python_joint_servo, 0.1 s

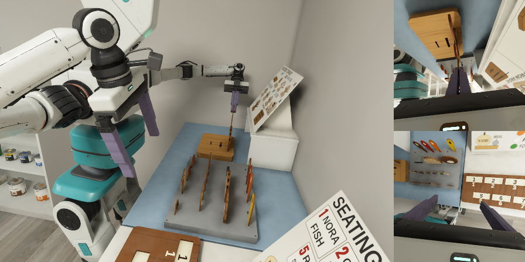R joints 135 83 -93 125 -57 102 -129, 314 -294 280, 17 25 -95, 3 -97 -25, 128. L joints 93 71 -87 56 -46 101 -95, 465 438 182, 5 -72 -69, 100 6 0, 3. Torso joints 380. Base. Camera 529 -724 531, -19 90 -39, 97 24 7
right.servo_j([2.353, 1.444, -1.628, 2.178, -0.997, 1.773, -2.257])
right.gripper.move(0.128)
left.servo_j([1.615, 1.241, -1.521, 0.980, -0.798, 1.771, -1.651])
left.gripper.move(0.003)
torso.move(0.380)
base.move(0.000, 0.000, 0.000)

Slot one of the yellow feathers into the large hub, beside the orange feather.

left.servo_j([1.614, 1.241, -1.522, 0.982, -0.799, 1.769, -1.651])
left.gripper.move(0.018)
